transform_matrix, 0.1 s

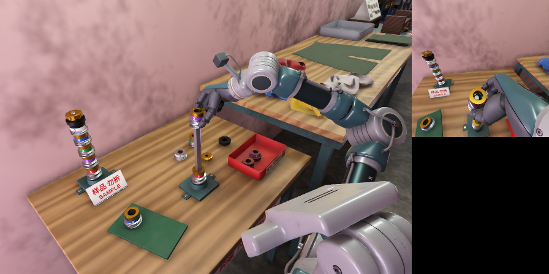R 476 -285 265, 32 47 -82, 84 -55 1, 26, tips 16 18 124, 16 72 125, 6 45 63, -10 43 56, -22 41 51. Camera 96 197 619, 49 -66 -56, -81 -59 -1
matrix: 0.448 0.837 0.315 0.476 0.690 -0.548 0.473 -0.285 0.568 0.005 -0.823 0.265; gripper: 0.026; thumb: 0.016 0.018 0.124; index: 0.016 0.072 0.125; middle: 0.006 0.045 0.063; ring: -0.010 0.043 0.056; little: -0.022 0.041 0.051

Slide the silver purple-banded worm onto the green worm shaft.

matrix: 0.449 0.837 0.314 0.475 0.690 -0.548 0.473 -0.283 0.568 0.004 -0.823 0.233; gripper: 0.010; thumb: 0.020 0.045 0.118; index: 0.019 0.046 0.117
